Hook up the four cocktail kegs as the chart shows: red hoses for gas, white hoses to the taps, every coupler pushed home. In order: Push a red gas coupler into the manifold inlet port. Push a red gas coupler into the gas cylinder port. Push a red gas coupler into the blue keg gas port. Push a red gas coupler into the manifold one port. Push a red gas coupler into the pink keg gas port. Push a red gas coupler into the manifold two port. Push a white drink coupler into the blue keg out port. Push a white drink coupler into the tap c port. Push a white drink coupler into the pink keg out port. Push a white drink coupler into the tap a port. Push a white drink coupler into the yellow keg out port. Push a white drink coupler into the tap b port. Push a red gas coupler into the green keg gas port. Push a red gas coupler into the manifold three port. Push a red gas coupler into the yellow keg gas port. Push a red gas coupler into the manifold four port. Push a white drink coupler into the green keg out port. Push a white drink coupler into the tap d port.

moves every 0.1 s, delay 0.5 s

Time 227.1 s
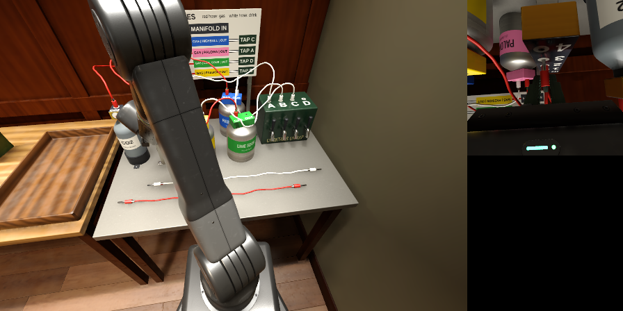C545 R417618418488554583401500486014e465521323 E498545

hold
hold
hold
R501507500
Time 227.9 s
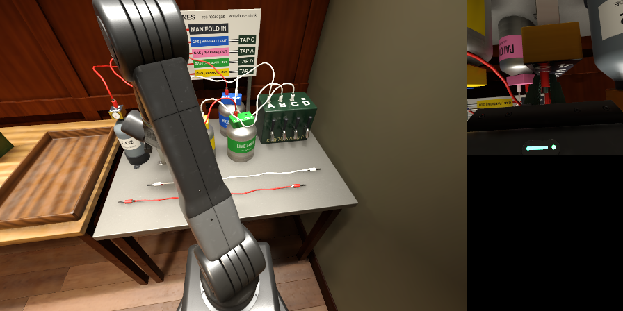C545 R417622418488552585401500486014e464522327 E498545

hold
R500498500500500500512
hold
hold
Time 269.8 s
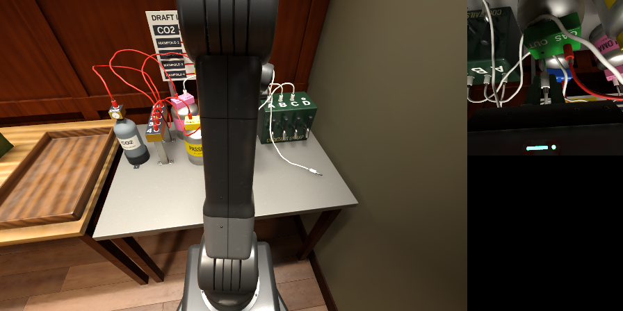C545 R508607428491575565401500486014e494513313 E498545

R500507499
R500505498
hold
hold
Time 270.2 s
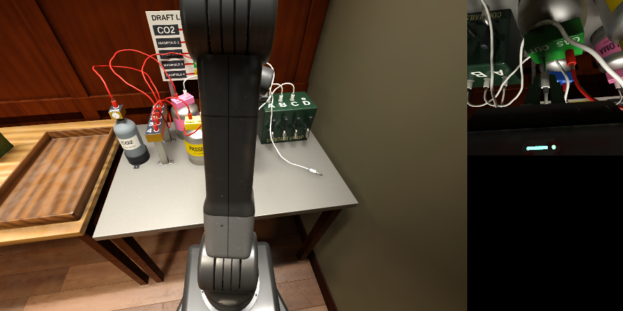C545 R508611428491575566401500486014e494514316 E498545

R500506499
R500513499
R500517499500500500500
R500517499
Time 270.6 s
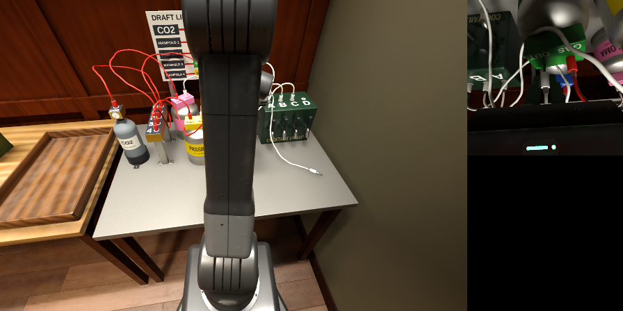C545 R508614428491574566401500486014e494514317 E498545

R500519499
R500518499
hold
hold
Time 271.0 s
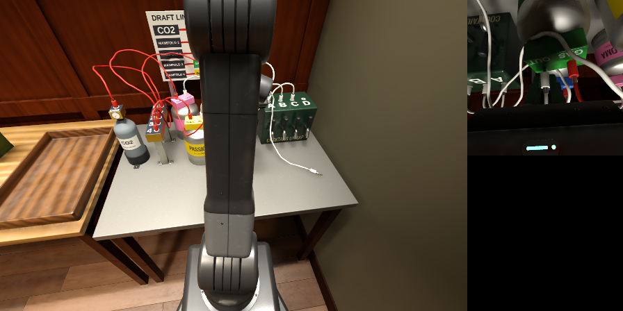C545 R509617428491573567401500486014e495515319 E498545

R500508498
R500503498
R500501498
R500499498
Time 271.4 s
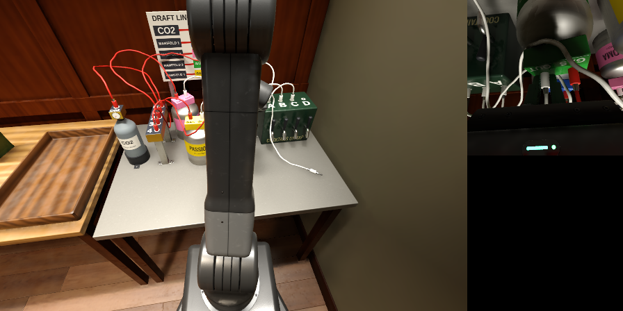C545 R509619429491572569401500486014e495516321 E498545

hold
hold
R500499498499500500512
hold
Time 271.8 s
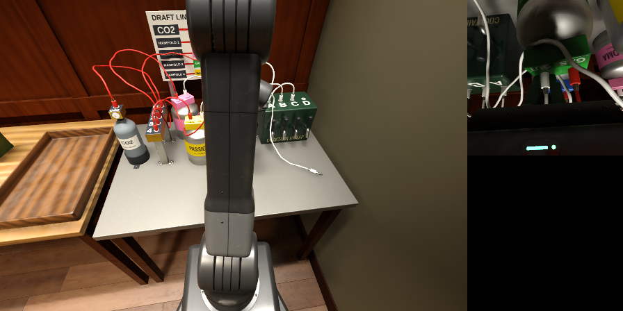C545 R509619428491573567401500486014e495516320 E498545

hold
hold
hold
hold
hold
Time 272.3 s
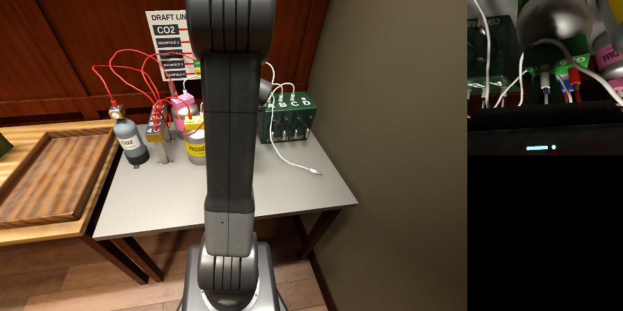C545 R508619428491574567401500486014e495516320 E498545

hold
R500492493
R502484485
R506476475499499499500
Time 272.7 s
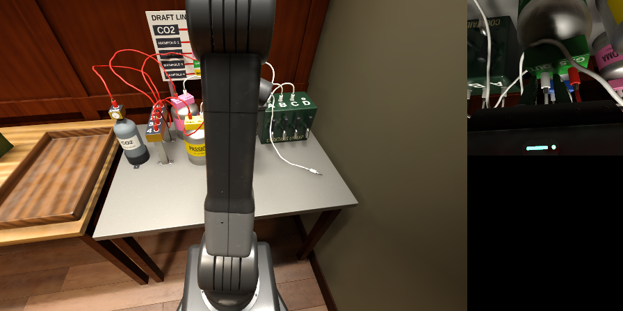C545 R509619428491574566401500486026e495516320 E498545

R510473470498498498500
R514481472493495495500
R517493478489492492500
R520505485487491491500
R521512488487491491494
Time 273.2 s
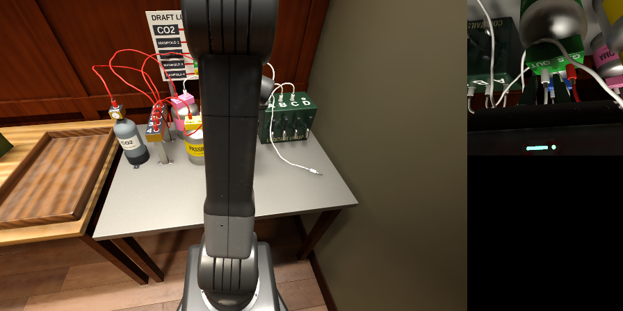C545 R510613422491575566401500486026e495513311 E498545

R522516491487491491500
R523519493487491491500
R523521494487491490500
R524522494487491490500
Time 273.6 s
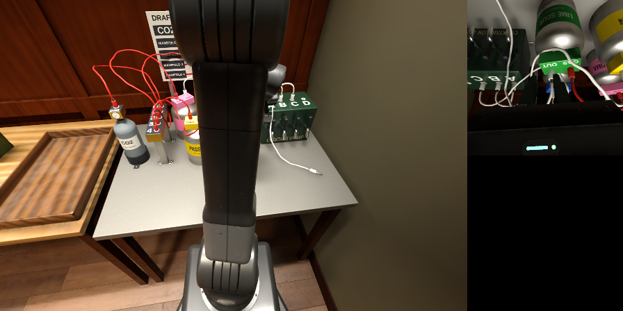C545 R517609412493584554404508475026e495511305 E498545

R524522495487491490500
R523523494487491491500
R523523494487491491500
R524523494488491490500
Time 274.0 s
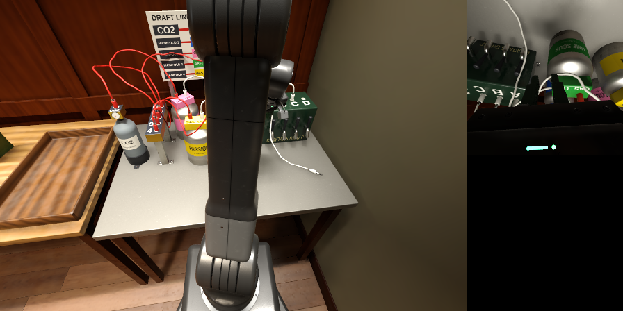C545 R527617409499594535410514459020e498514314 E498545

R524523495488491490500
R523523495487491490500
R523524495487491490500
R524524495488491491500
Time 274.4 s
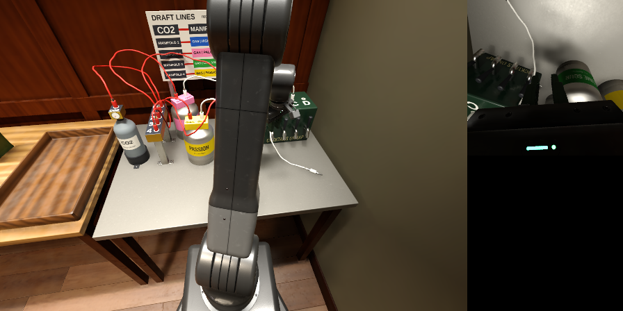C545 R538627406508598516419516444020e502519326 E498545

R524523495488491491500
R524523494487491490500
R524524493487491490500
R525525493488491490500
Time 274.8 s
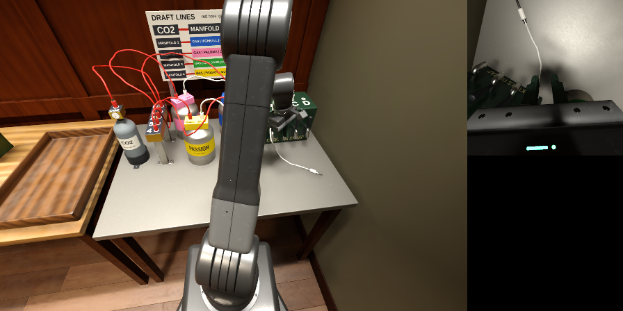C545 R549638404522598499430515430020e505525339 E498545

R526525492488491490500
R525526491488492491500
R525526490492494494500
R523523489496497497500
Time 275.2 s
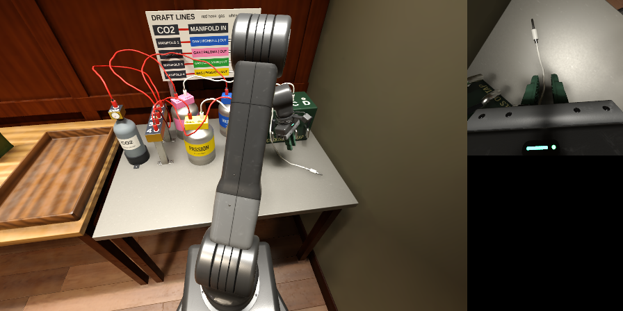C545 R560649402536592484443508418020e509534350 E498545

R514513492
hold
hold
hold
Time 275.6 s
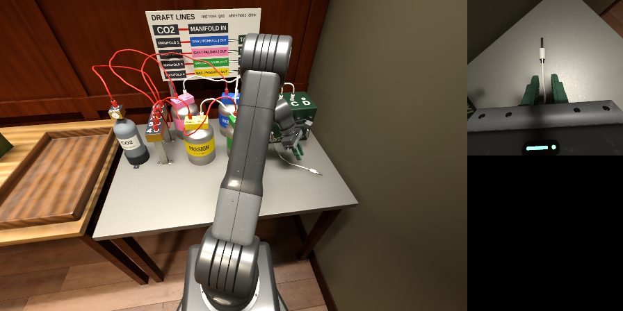C545 R571661399550583474454500411020e514544359 E498545

hold
hold
R509507495500502499500
R519514491500505499500
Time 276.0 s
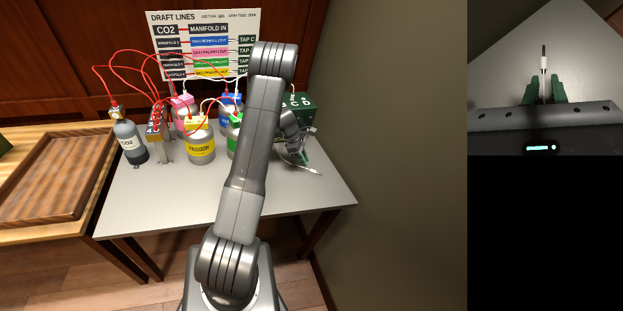C545 R575665397550582474454500411020e517546361 E498545

R519516491500505500500
R513514493500504500500
R508512495
R505509496
R502504497
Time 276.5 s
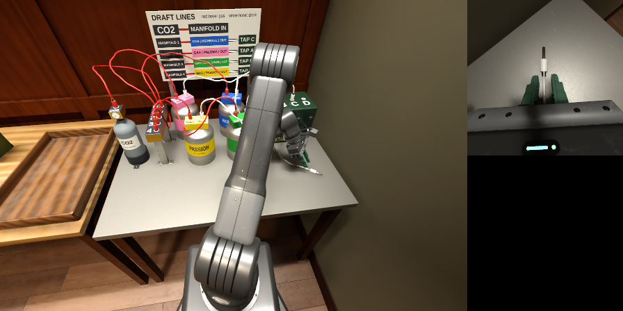C545 R579668395550582472451500413020e520549362 E498545

hold
hold
R499499499501500499480
hold
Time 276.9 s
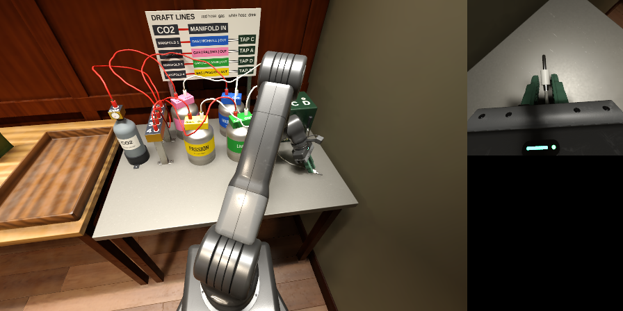C545 R584674393549582470448500415020e524553364 E498545

R499499500500500500500
hold
hold
hold
R499485500
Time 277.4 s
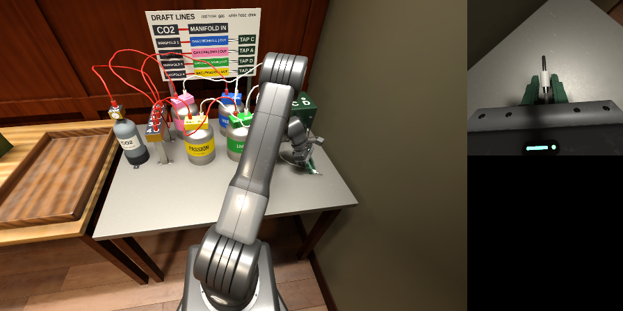C545 R584674393550582470448501415018e524553364 E498545

R498470502
R496459506504502503500
R494455511508504506500
R492456516510505508500
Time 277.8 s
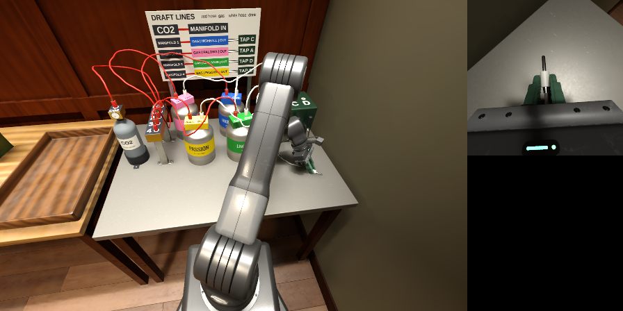C545 R584674393549582470448500415015e524553364 E498545

R490459520512505510500
R489462522513505511500
R488464523513506511500
R488466525513506510500
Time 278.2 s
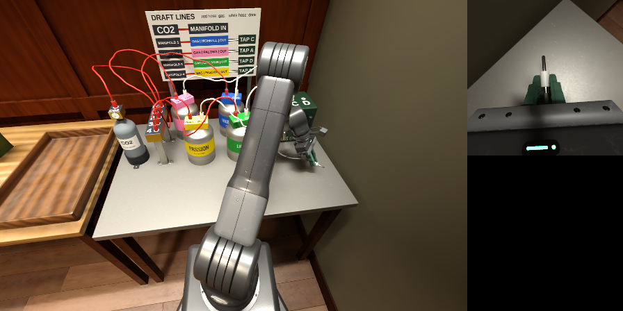C545 R582658396545586474446503416015e521543356 E498545

R488468526513506510500
R488469525514506511500
R488470525514505511500
R489470525513505511500
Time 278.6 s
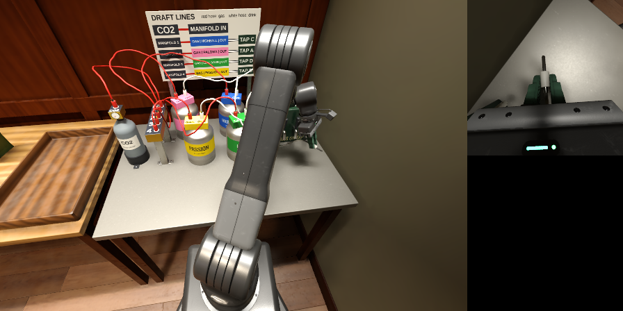C545 R579643405531594486439509421015e519537350 E498545

R489470525513506511500
R489471524514506510500
R488471524514505510500
R489472524513505511500
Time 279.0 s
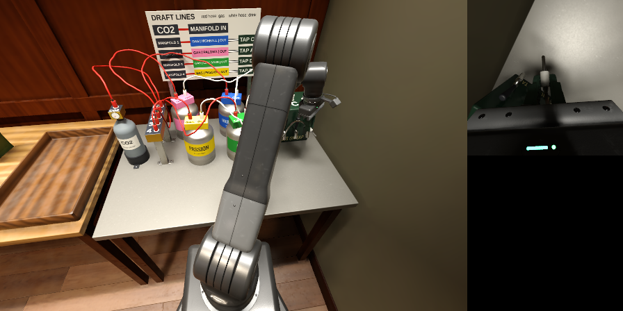C545 R573628418514599506430514430015e518532344 E498545

R491474524513506511500
R492475524514506511500
R492475524514505510500
R495477525514505510500
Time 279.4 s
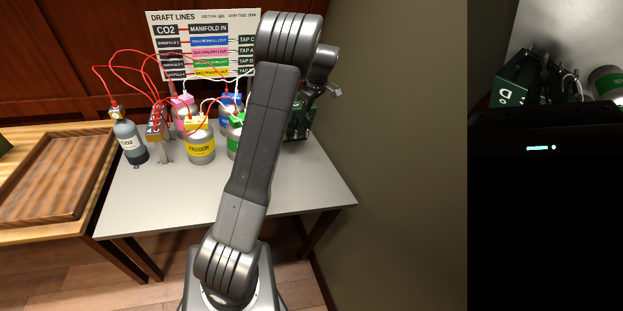C545 R568615429499597526422515440015e518530341 E498545

R499480526513506511500
R504485527513506511500
R508490528514506510500
R516499529514506510500
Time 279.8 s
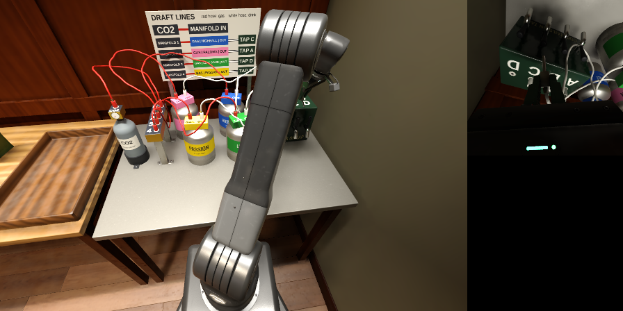C545 R565604440487589545415513450015e519529340 E498545

R523506530514506511500
R525515528513505510500
R524520522512504508500
R516522514508503505500
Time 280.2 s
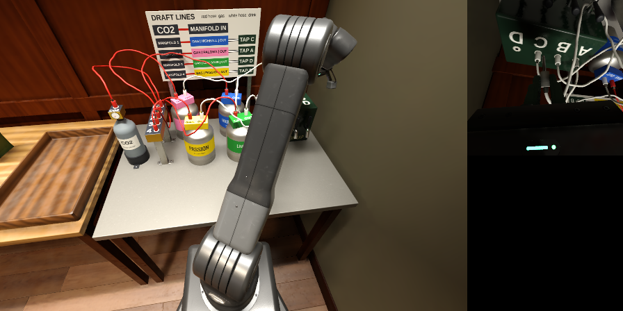C545 R566598453479575562409508460015e524533342 E498545

R508521507
R503512503500501500500
hold
hold
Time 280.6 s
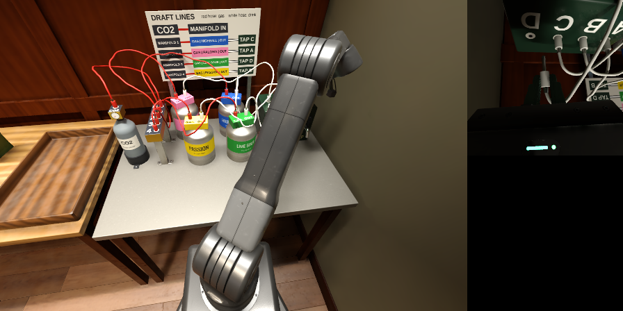C545 R577604465474559577405501468015e534543350 E498545

hold
R499500499
hold
R498500499
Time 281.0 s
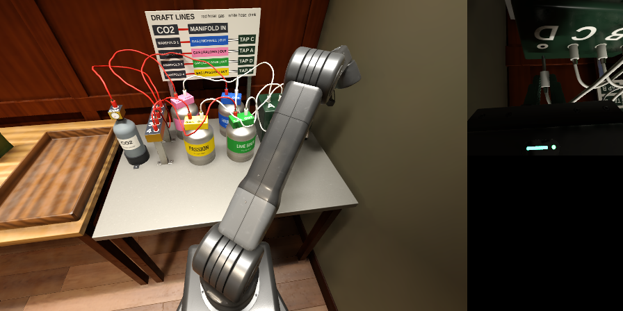C545 R579610468475556579405500469015e537547352 E498545

hold
hold
hold
R500503499
R500508499
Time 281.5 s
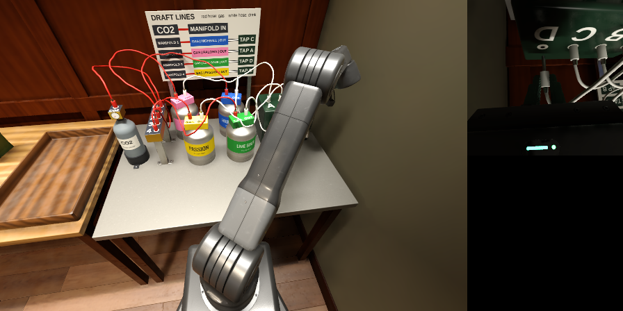C545 R579611467475556579405500469015e537547352 E498545

R500509500
R499506499
R499506499
R499506499501500501500
R499504499
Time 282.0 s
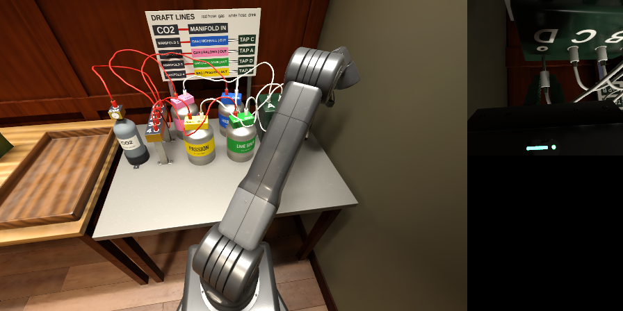C545 R579613468475556579405500469015e537548353 E498545

hold
hold
hold
hold
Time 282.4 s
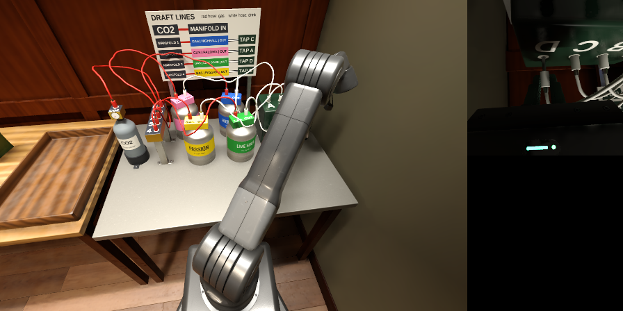C545 R579616468474556579405500469015e538549353 E498545

R499498499
hold
R499498499
R499498499
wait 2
R499506499
R499513499
R499516499
R499518499
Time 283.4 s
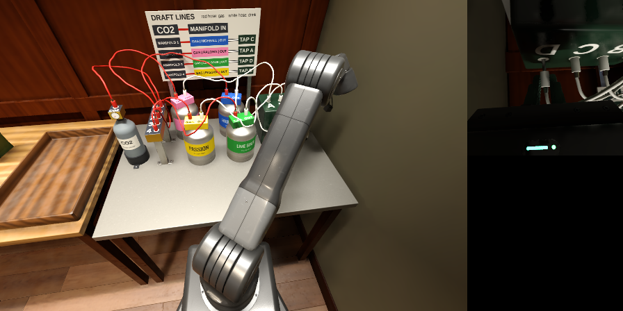C545 R579616468474556579405500469015e538549353 E498545

R499518499
R499520499
hold
R499511499
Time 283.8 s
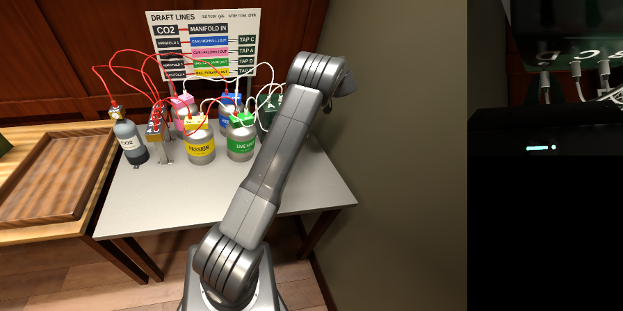C545 R580619468474555580405500469015e539551354 E498545

hold
hold
R499506499
R499501499
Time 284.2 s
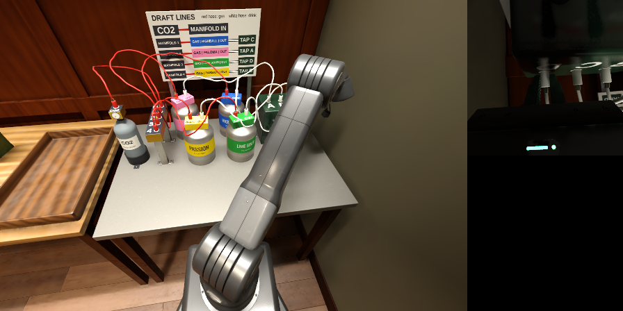C545 R580622468474554580405500469015e540552355 E498545

R499498499
R499497499
R499496498
hold
R499496498
hold
R499496498500500500511
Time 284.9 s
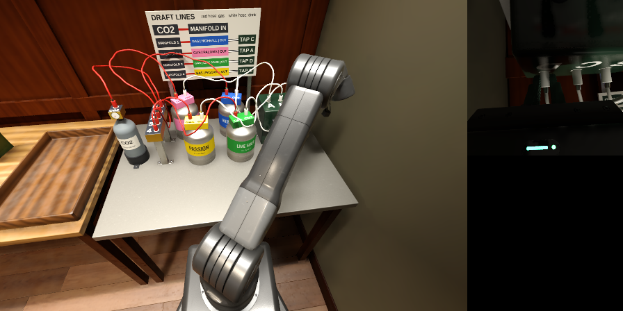C545 R580622468474555579405499469015e539552355 E498545

hold
hold
hold
hold
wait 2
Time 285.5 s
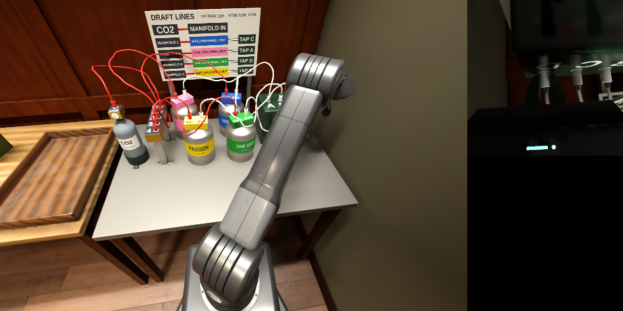C545 R579622468474556579405499469015e539551354 E498545

hold
R501493490
R503486479
R502479470
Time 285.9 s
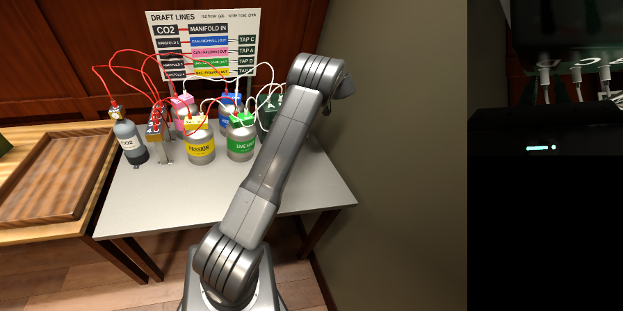C545 R579621468474556579405499469026e539551354 E498545

R499476465
R496473461
R492472459500500500534
R489472458
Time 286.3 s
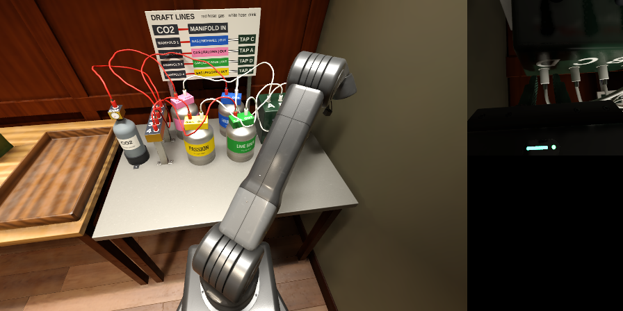C545 R580619463474556579405499469026e539548351 E498545

R486473458
R485474460
R485477465
R490486479
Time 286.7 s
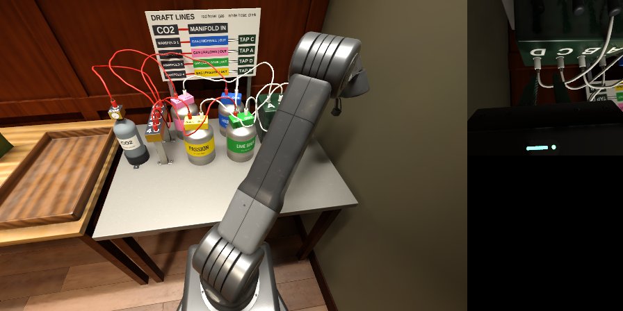C545 R579608447474555579405500470026e535535338 E498545

R496495493
hold
hold
R499499499
